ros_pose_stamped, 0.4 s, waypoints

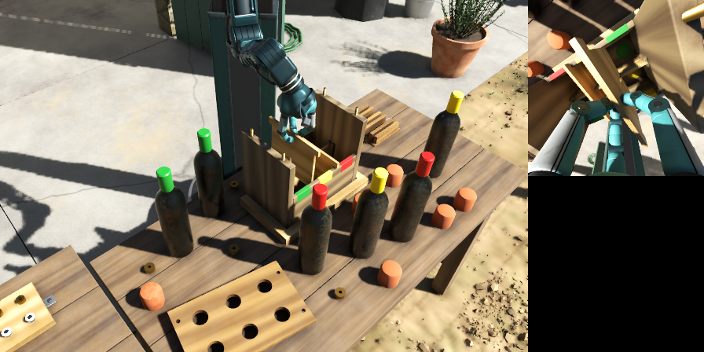R 438 187 245, -2 2 -100, -26 -97 -1, 2, tips 0 -6 152, 14 8 151, -5 3 152. Base. Camera 1359 162 1037, -69 -4 -72, -6 100 0
pose: {position: {x: 0.4384, y: 0.1873, z: 0.2450}, orientation: {x: -0.991, y: 0.131, z: 0.010, w: 0.008}}
gripper: {position: 0.0018}
thumb: {thumb_x: 0.0000, thumb_y: -0.0058, thumb_z: 0.1516}
index: {index_x: 0.0136, index_y: 0.0078, index_z: 0.1509}
middle: {middle_x: -0.0053, middle_y: 0.0030, middle_z: 0.1525}
base: {forward: 0.0000, left: 0.0000, turn_left: 0.000}

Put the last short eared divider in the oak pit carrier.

pose: {position: {x: 0.4386, y: 0.1869, z: 0.2058}, orientation: {x: -0.992, y: 0.125, z: 0.013, w: 0.011}}
gripper: {position: 0.0249}
thumb: {thumb_x: 0.0000, thumb_y: 0.0170, thumb_z: 0.1356}
index: {index_x: -0.0137, index_y: -0.0082, index_z: 0.1299}
middle: {middle_x: 0.0251, middle_y: -0.0146, middle_z: 0.1249}
base: {forward: 0.0001, left: 0.0000, turn_left: 0.000}
